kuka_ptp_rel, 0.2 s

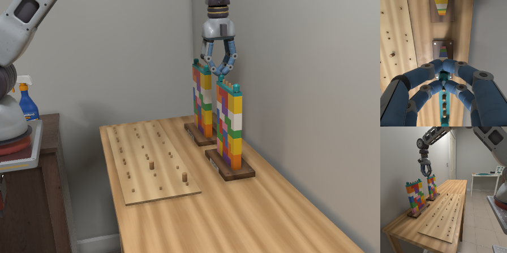R joints 8 35 76 0 69 -7, 897 -88 1116, 1 -1 -100, 100 -1 1, 0, tips 18 -7 146, 18 6 146, -18 8 146, -18 -10 146. Torso joints 453. Camera 498 -1220 1386, 24 91 -35, 96 -27 -4

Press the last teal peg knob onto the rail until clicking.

PTP_REL {A1 -0.01, A2 -0.10, A3 -0.24, A4 -0.01, A5 0.34, A6 0.03}
